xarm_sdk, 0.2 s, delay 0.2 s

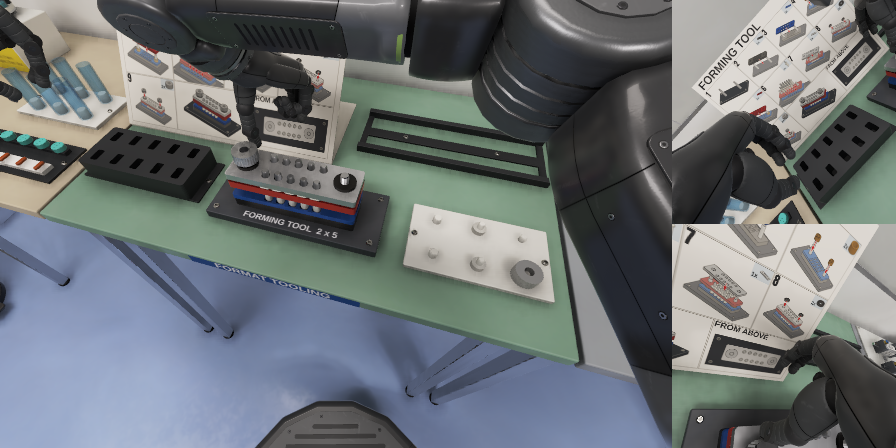R 546 88 106, 0 0 -100, 75 -66 0, 69, tips 14 5 125, 23 89 126, 6 89 125, -10 40 66, -21 39 59. L 531 392 181, 7 -4 -100, -84 53 -8, 18, tips 15 -30 125, 24 -63 126, 6 -63 125, -10 -40 66, -21 -39 60. Camera 161 3 395, 58 -1 -82, 0 -100 0
right.set_servo_cartesian([545.7, 87.7, 105.6, -179.9, -0.1, 48.8])
right.set_gripper_position(608)
right.move_thumb(14.5, 5.5, 124.8)
right.move_index(23.2, 89.3, 125.6)
right.move_middle(6.2, 88.9, 125.4)
right.move_ring(-10.0, 40.4, 65.9)
right.move_little(-21.4, 39.1, 59.4)
left.set_servo_cartesian([530.5, 392.4, 180.8, -175.5, 0.1, -122.2])
left.set_gripper_position(160)
left.move_thumb(15.0, -30.3, 124.7)
left.move_index(24.0, -63.4, 125.7)
left.move_middle(6.4, -63.3, 125.4)
left.move_ring(-9.8, -40.0, 66.1)
left.move_little(-21.1, -39.0, 59.5)

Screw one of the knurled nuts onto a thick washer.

right.set_servo_cartesian([543.8, 87.9, 105.1, -179.8, 0.0, 49.2])
right.set_gripper_position(684)
right.move_thumb(9.4, -3.4, 122.9)
right.move_index(23.1, 89.5, 125.6)
right.move_middle(6.1, 88.8, 125.4)
right.move_ring(-10.1, 40.4, 65.3)
right.move_little(-20.8, 39.2, 58.9)
left.set_servo_cartesian([530.4, 392.4, 181.0, -175.5, 0.2, -122.2])
left.move_thumb(15.1, -29.7, 124.0)
left.move_index(24.0, -63.5, 125.7)
left.move_middle(6.6, -64.1, 125.3)
left.move_little(-20.8, -39.0, 59.6)
